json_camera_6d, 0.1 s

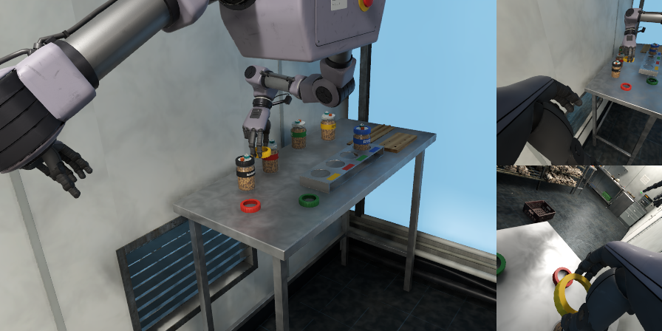R 45 -54 1451, 6 92 39, -39 38 -84, 58, tips 15 12 124, 24 85 126, 5 86 125, -12 43 56, -28 40 51. L -354 32 912, 55 73 42, 16 40 -90, 86, tips 15 3 124, 25 -97 126, 5 -97 126, -15 -97 122, -38 -96 106. Base. Camera 687, -7 -92 -39
{"right": {"position": [0.045, -0.054, 1.451], "rotation": [0.919, 0.104, -0.380, -0.389, 0.380, -0.839], "gripper": 0.058, "thumb": [0.015, 0.012, 0.124], "index": [0.024, 0.085, 0.126], "middle": [0.005, 0.086, 0.125], "ring": [-0.012, 0.043, 0.056], "little": [-0.028, 0.040, 0.051]}, "left": {"position": [-0.354, 0.032, 0.912], "rotation": [0.823, -0.558, -0.104, 0.157, 0.399, -0.903], "gripper": 0.086, "thumb": [0.015, 0.003, 0.124], "index": [0.025, -0.097, 0.126], "middle": [0.005, -0.097, 0.126], "ring": [-0.015, -0.097, 0.122], "little": [-0.038, -0.096, 0.106]}, "base": [0.000, 0.000, 0.000]}

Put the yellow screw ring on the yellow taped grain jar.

{"right": {"position": [0.044, -0.059, 1.455], "rotation": [0.926, 0.093, -0.367, -0.373, 0.386, -0.844], "gripper": 0.043, "thumb": [0.017, 0.040, 0.119], "index": [0.023, 0.069, 0.124], "middle": [0.005, 0.070, 0.122], "ring": [-0.012, 0.042, 0.056], "little": [-0.027, 0.039, 0.052]}, "left": {"position": [-0.354, 0.032, 0.912], "rotation": [0.823, -0.559, -0.104, 0.157, 0.399, -0.904], "gripper": 0.086, "thumb": [0.015, 0.003, 0.124], "index": [0.025, -0.098, 0.126], "middle": [0.005, -0.097, 0.126], "ring": [-0.015, -0.097, 0.122], "little": [-0.038, -0.095, 0.107]}, "base": [0.000, 0.000, 0.000]}
